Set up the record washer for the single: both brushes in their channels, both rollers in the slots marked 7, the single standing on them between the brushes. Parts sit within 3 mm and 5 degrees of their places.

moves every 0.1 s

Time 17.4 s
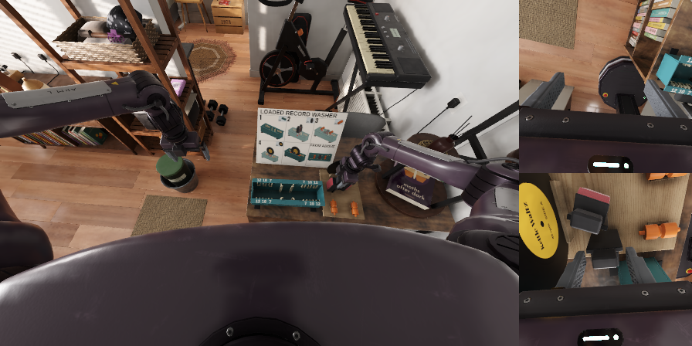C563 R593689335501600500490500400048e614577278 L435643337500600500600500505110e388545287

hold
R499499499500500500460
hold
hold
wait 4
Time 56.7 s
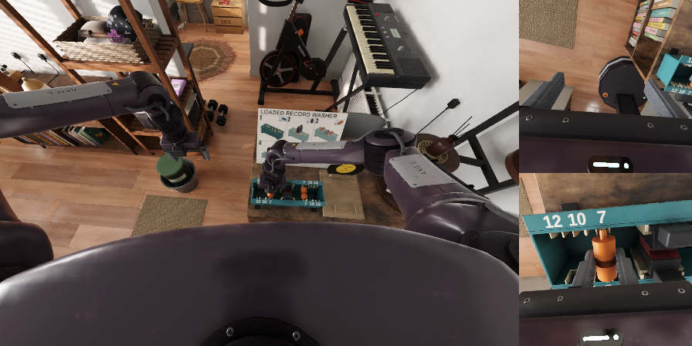C563 R512693324500600501600500495027e573584305 L435643337500600500600500505110e388545287

R501508499
R501510499
R501509499
R501508499
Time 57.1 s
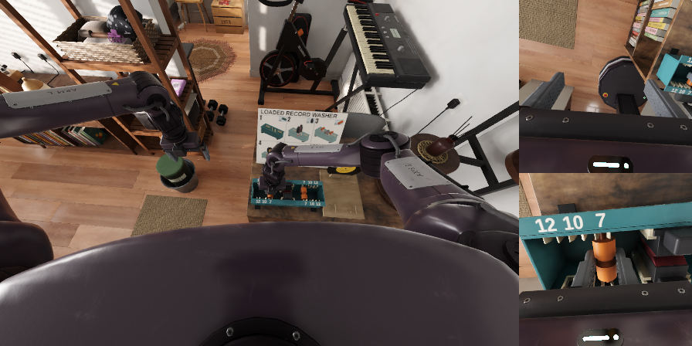C563 R512698324500600501600500495027e571586304 L435643337500600500600500505110e388545287

hold
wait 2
R501500499500500500517
hold
hold
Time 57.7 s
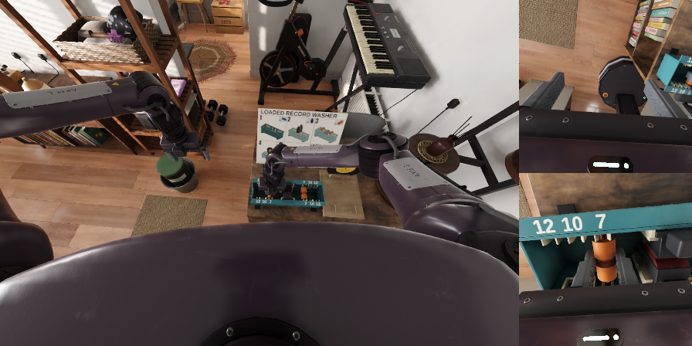C563 R512699324500600501600500495027e570586304 L435643337500600500600500505110e388545287

hold
hold
hold
hold
hold
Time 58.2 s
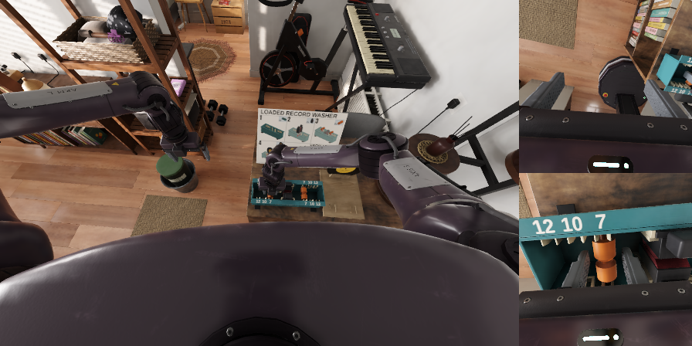C563 R512699324500600501600500495044e570586304 L435643337500600500600500505110e388545287

R501492499
R501483499
R502470500500502500500
R506458501500505500486
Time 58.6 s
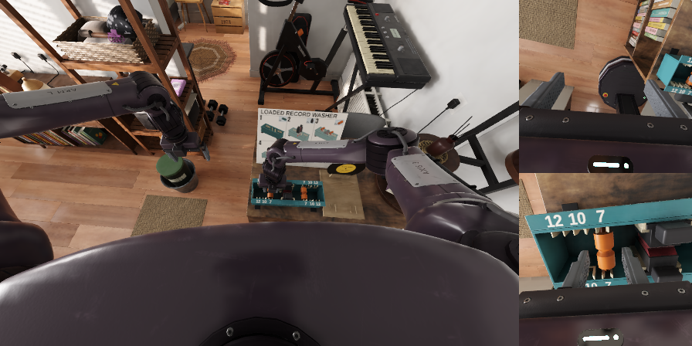C563 R513689324500600501600500493044e574583305 L435643337500600500600500505110e388545287

R514449503500509500500
R523448506500514500500e528473502
R536455510499517500500
R547465513499519500500
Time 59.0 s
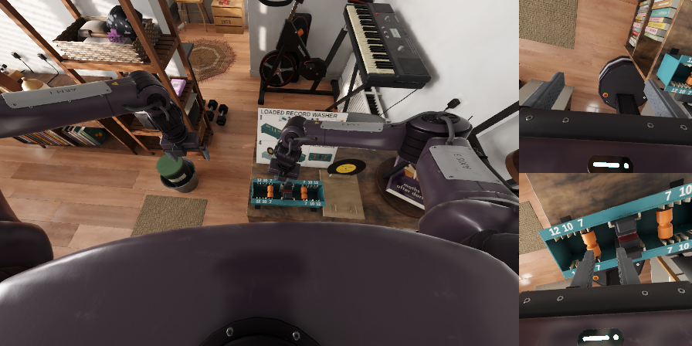C563 R525668328500600501596500472030e587572305 L435643337500600500600500505110e388545287

R554478515499521500500
R558489517499522500500
R559495518500522500500
R559498517500523500500
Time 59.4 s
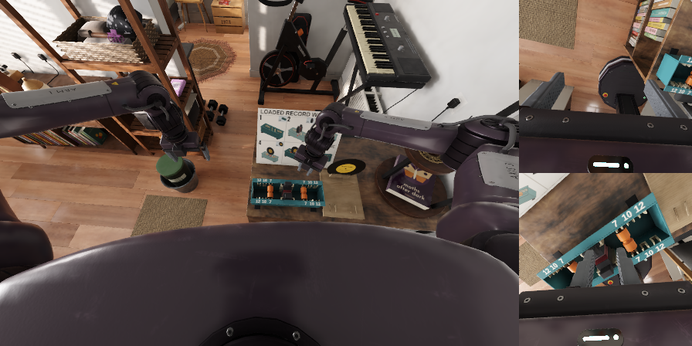C563 R549664336500600500581500442030e602567296 L435643337500600500600500505110e388545287

R559499517500523500500
R558500517500522500500
R558500518500522499500
R559499517500521499500e508492493
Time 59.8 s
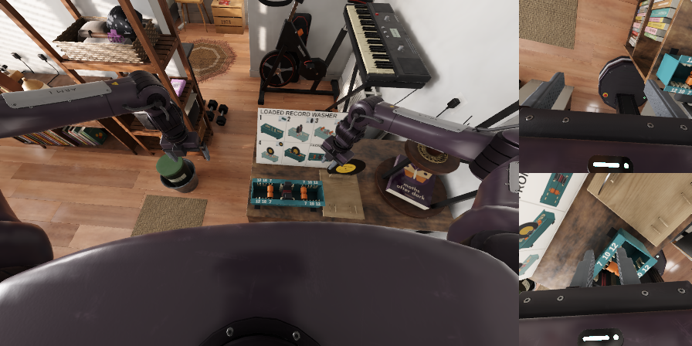C563 R575664344500600500557500418030e611565288 L435643337500600500600500505110e388545287

R559499517500518500500e506494494
R557499517500516500500e502498498
R552499515500513500500
R544498514501510500500
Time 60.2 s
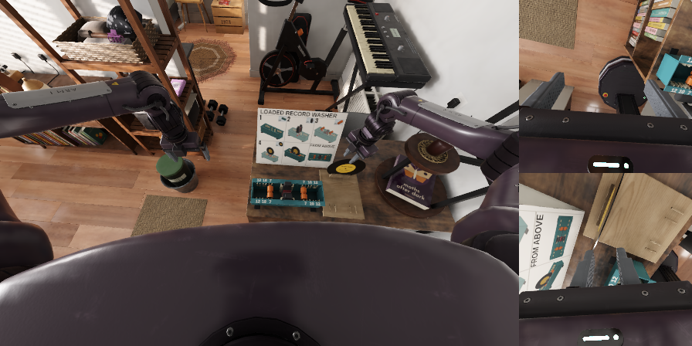C563 R599664351499600500537500407030e613563285 L435643337500600500600500505110e387545287

R532499509
R519499504500501499500
R508499501500500499500
hold
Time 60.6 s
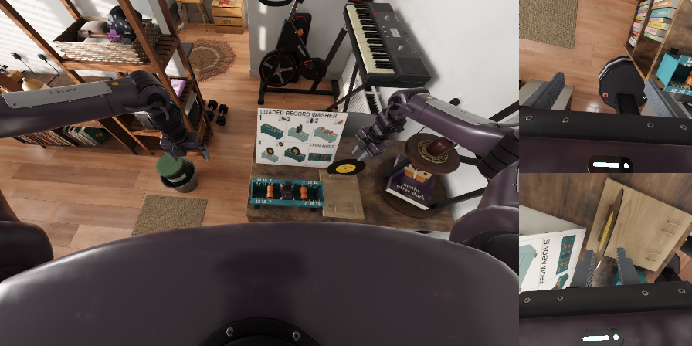C563 R607664354500600500534500406030e612563286 L435643337500600500600500505110e387545287

hold
hold
R499499499
hold
R499499499500502500500
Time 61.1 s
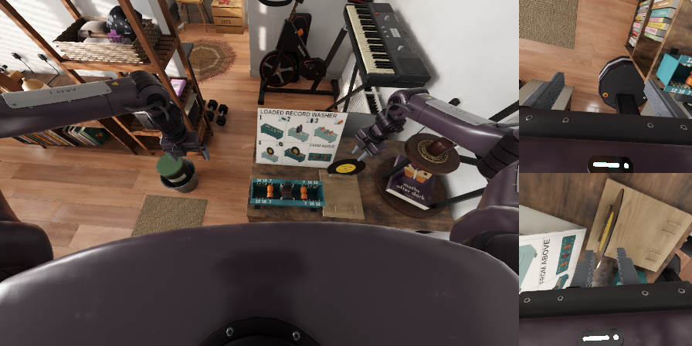C563 R607664354500600500534500406030e612563286 L435643337500600500600500505110e387545287

R499500498500506500500
R499503498500511500500
R499504499500515500500
R499505499500517500500
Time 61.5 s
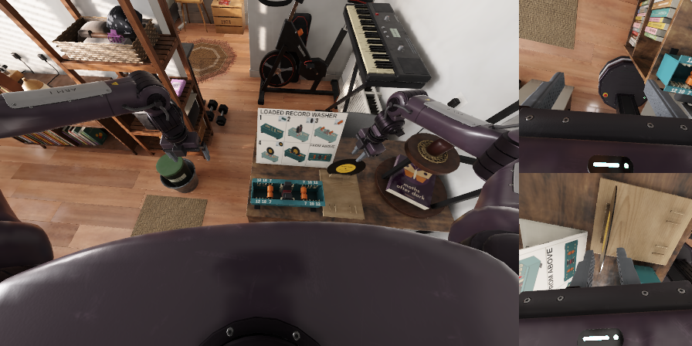C563 R607666354500600500516500401030e612564287 L435643337500600500600500505110e388545287

R499506498500517500500
R499508498500516500500
R500511499501514499500
R500513499501510499500
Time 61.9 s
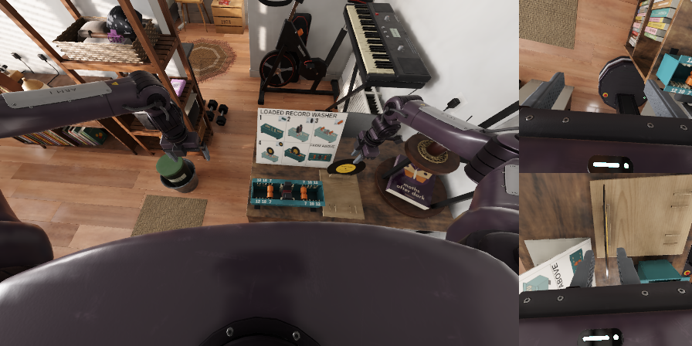C563 R607670354500600500495500400030e611567287 L435643337500600500600500505110e388545287

R499514499
R499510498
R499504499
R500500499500500500500
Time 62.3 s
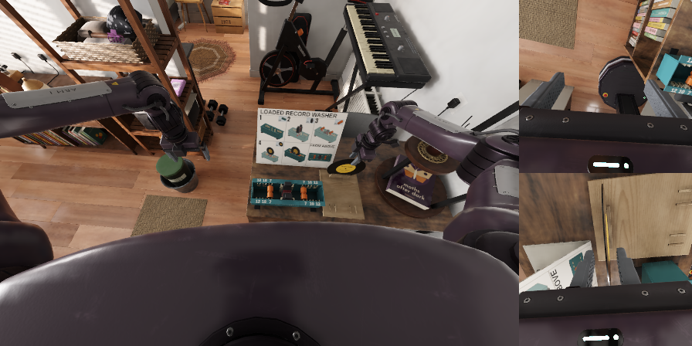C563 R607674354500600500492500400030e609569288 L435643337500600500600500505110e388545287

R499499498
R499498498500500500470
hold
hold
hold
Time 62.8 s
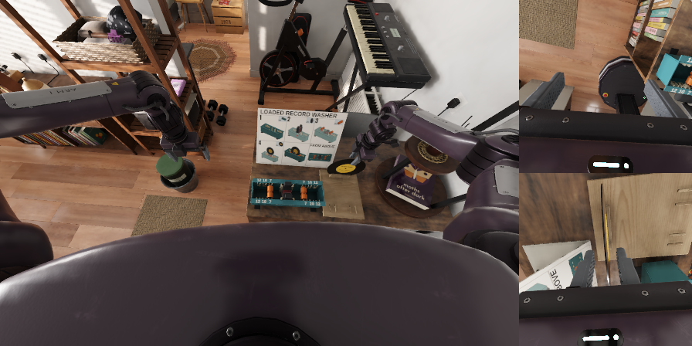C563 R607674354500600500492500400029e609569288 L435643337500600500600500505110e388545287

hold
hold
hold
hold
hold
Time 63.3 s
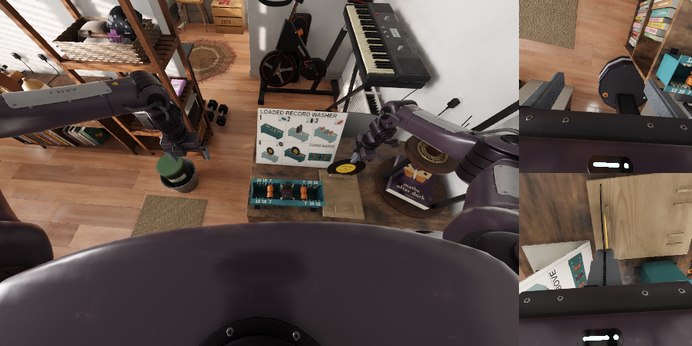C563 R607674354500600499492499400001e609570288 L435643337500600500600500505110e388545287

hold
hold
R499499499
R498499499
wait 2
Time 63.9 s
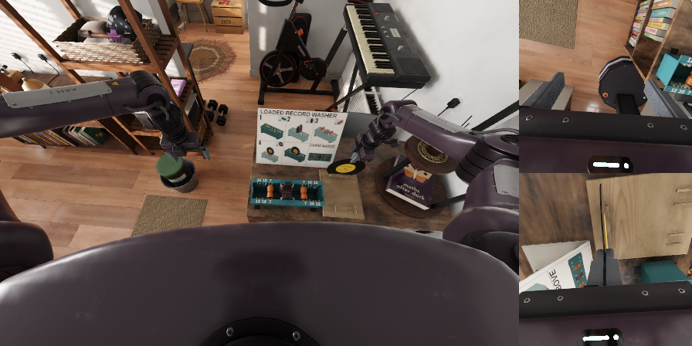C563 R606674354500600499492499400001e609570288 L435643337500600500600500505110e388545287

hold
R499491499
R497482499
R492470496
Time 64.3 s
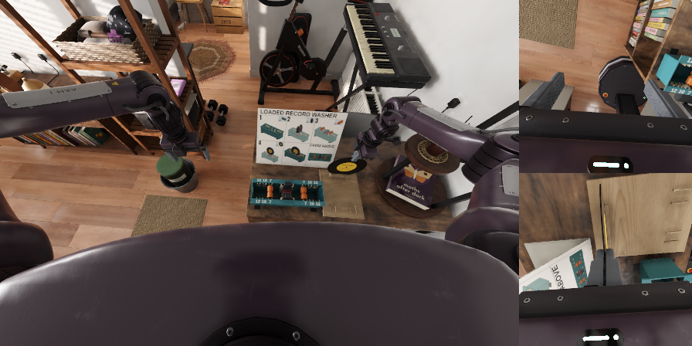C563 R605669353500600500492500400001e610568287 L435643337500600500600500505110e387545287

R483460492
R472455486
R461456482e509484492
R454461480500499500500e504484499
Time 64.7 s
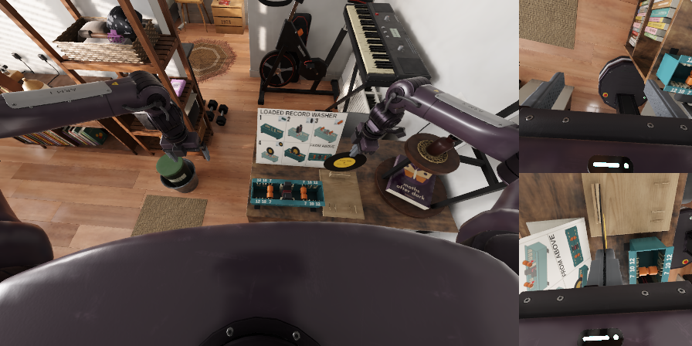C563 R594653349500600501492501400001e616561282 L435643337500600500600500505110e387545287

R449467478e500483504
R445474476499499500500e496479510
R443481475e491478516
R442488475499499501500e486478521 Le502498502
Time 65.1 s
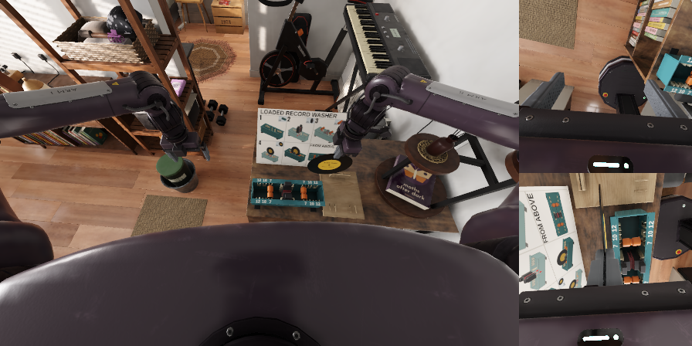C563 R568641338500600501493501400001e616553284 L435643337500600500600500505110e388546287

R441494474500498501500e481481525 Le502497502
R442498473e476488528 Le503499502
R442501474e471491530
R447503476e469498529 Le501505501
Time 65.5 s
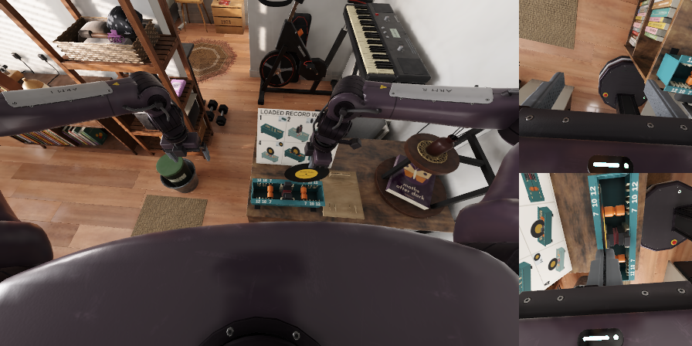C563 R546641329500600501495501400001e607546295 L435643337500600500600500505110e388544288

R454505480500499500500e469502526
R469508485
R482507492
R494505495
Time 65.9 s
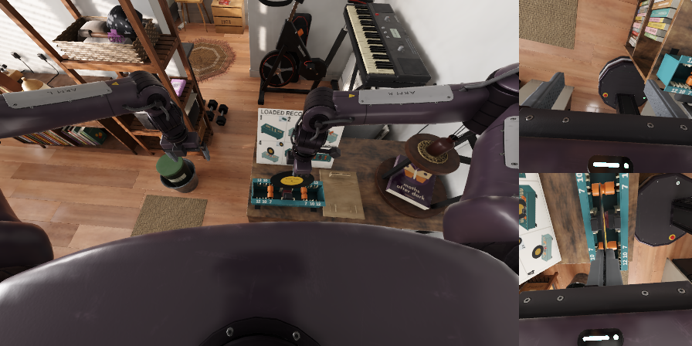C563 R531644322501600501496501400001e597547303 L435643337500600500600500505110e388545287

R500501498
hold
hold
hold
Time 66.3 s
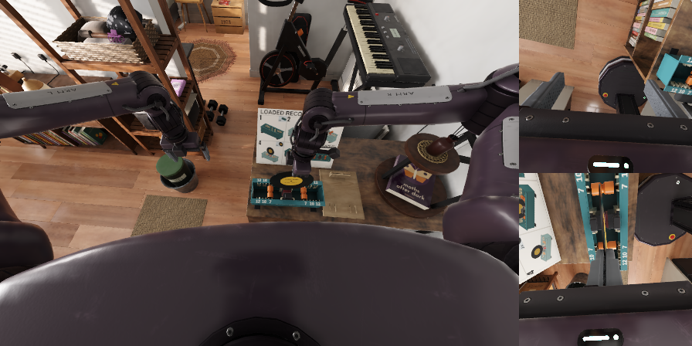C563 R531644322500600501496501400001e597548303 L435643337500600500600500505110e388545287

hold
hold
hold
R502500499
hold
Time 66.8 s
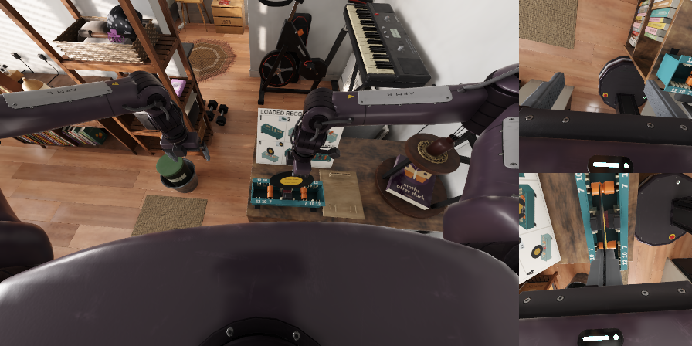C563 R531644322500600501496501400001e597548303 L435643337500600500600500505110e388545287

hold
R500499499
R500503499
R500510499
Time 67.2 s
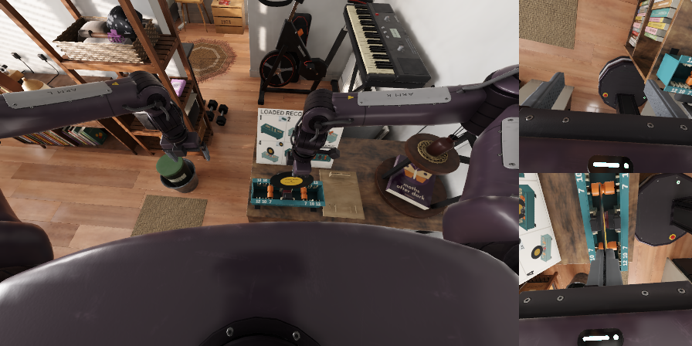C563 R531645323500600501496501400001e597548303 L435643337500600500600500505110e388545287

R501517499499501500500
R501523499
R500525499
R500525498
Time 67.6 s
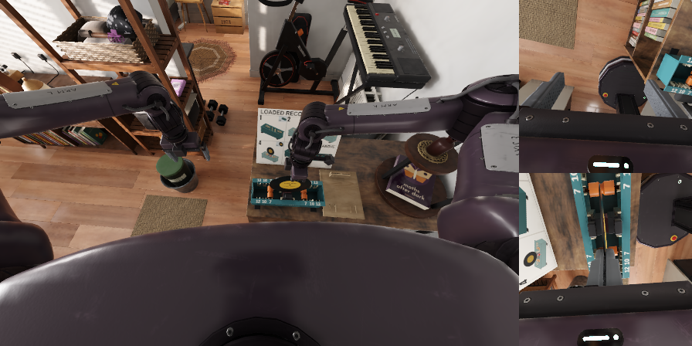C563 R531656322500600500495500400001e595553304 L435643337500600500600500505110e388545287

R501523498
R501522499
R500518499
R500512499
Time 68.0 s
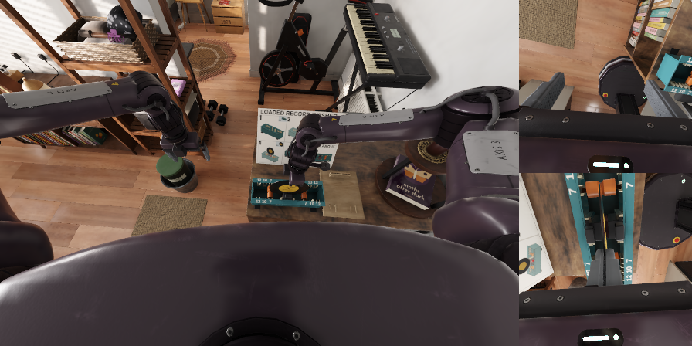C563 R532664323500600500495500400001e593558304 L435643337500600500600500505110e388545287

R501506499
hold
R500500499
hold
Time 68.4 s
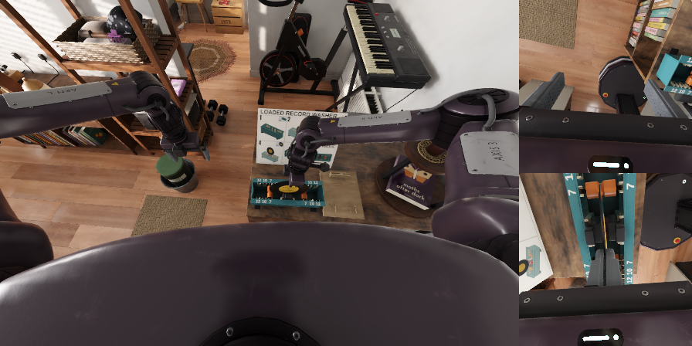C563 R532666323500600500495500400001e593559305 L435643337500600500600500505110e388545287

hold
hold
R499500499500500501533
hold
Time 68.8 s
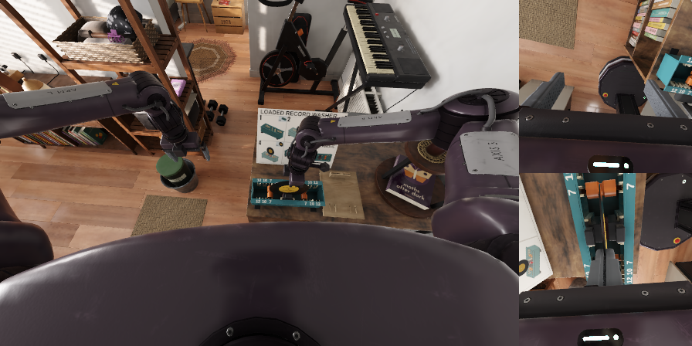C563 R532666323500600500495500400001e593559305 L435643337500600500600500505110e388545287

hold
hold
hold
R501499499
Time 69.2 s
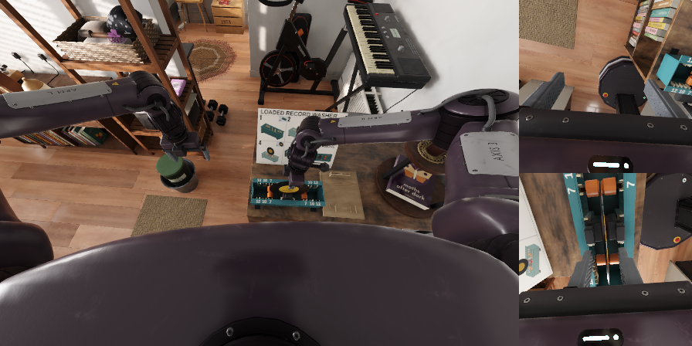C563 R532666323500600500495500400034e594560304 L435643337500600500600500505110e388545287

hold
hold
hold
R500493499500500500540e499493502
R500485499500500500540
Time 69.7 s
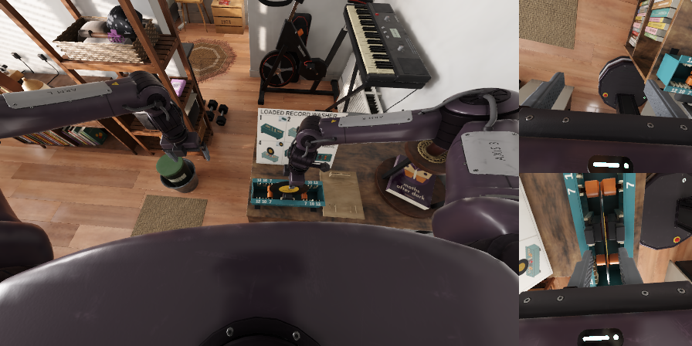C563 R532666323500600500495500400034e594558304 L435643337500600500600500505110e388545287

R500473499500500500540
R501463498500500499540
R501458498500500499538
R501459499500500500500
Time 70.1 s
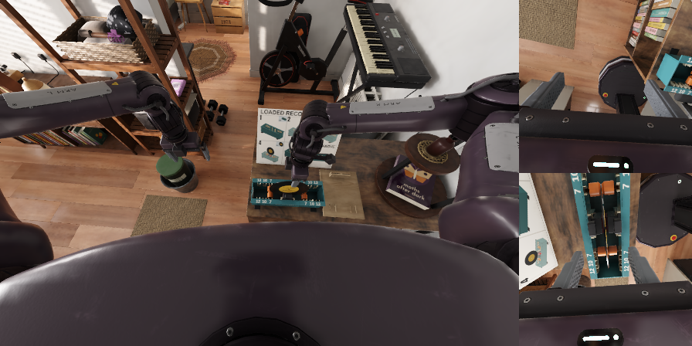C563 R532650322500600500495500400068e596551303 L435643337500600500600500505110e388545287

R500469499e503484498
R500481499e498484501
R501491499e498490501
Re498496501
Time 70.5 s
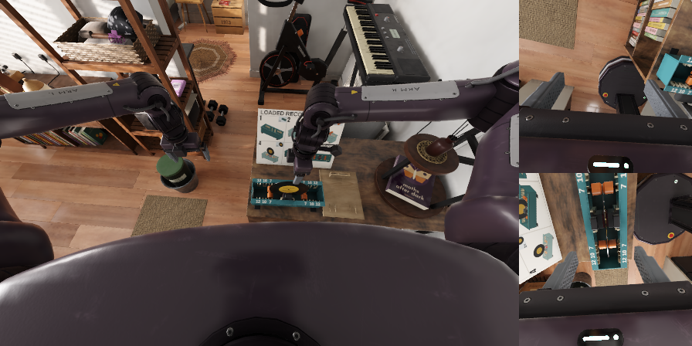C563 R532641323500600500495500400077e597545303 L435643337500600500600500505110e388546288

hold
hold
hold
hold
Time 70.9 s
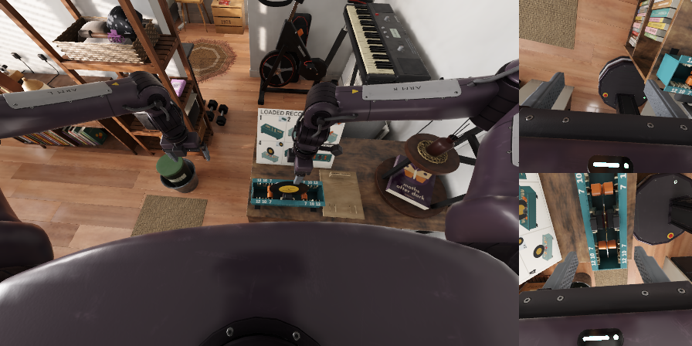C563 R532641323500600500495500400077e597545303 L435643337500600500600500505110e388545287

hold
hold
hold
hold
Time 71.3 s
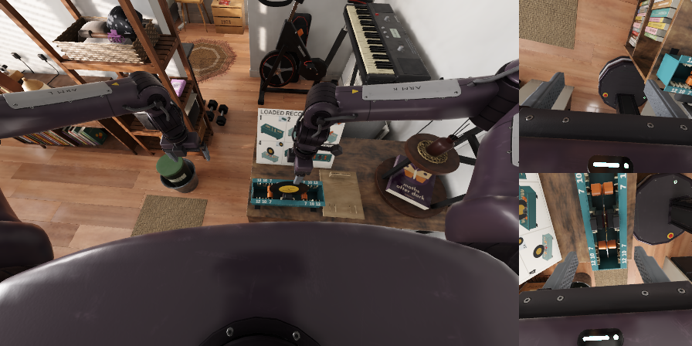C563 R532641323500600500495500400077e597545303 L435643337500600500600500505110e388545287

hold
